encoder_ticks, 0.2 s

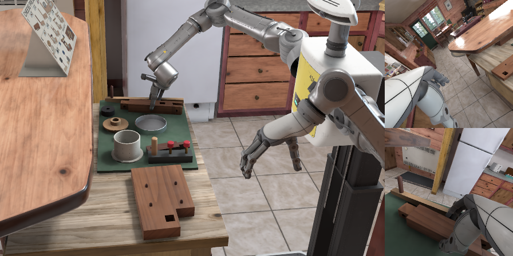R joints 73 77 -101 90 -121 74 -31, 570 -554 50, 25 -6 -97, -21 -98 0, 56, tips 13 15 134, 25 87 136, 6 87 135, -11 88 131. L joints -5 89 52 122 95 -98 31, 424 524 466, 0 0 -100, -100 0 0, 104, tips 9 10 133, 25 -112 135, 6 -113 135, -11 -113 131. Torso joints 798. Base. Camera 812 1472 1163, -18 -84 -52, -98 18 5
2883,2924,896,3070,672,2895,1691,56,13,15,134,25,87,136,6,87,135,-11,88,131,1992,3058,2636,3437,3133,928,2396,104,9,10,133,25,-112,135,6,-113,135,-11,-113,131,798,0,0,2048

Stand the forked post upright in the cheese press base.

2874,2915,896,3060,669,2887,1694,55,13,15,134,25,87,136,6,87,134,-11,87,131,1992,3060,2635,3437,3133,930,2397,104,9,10,133,25,-112,135,6,-113,135,-11,-113,131,798,0,0,2048
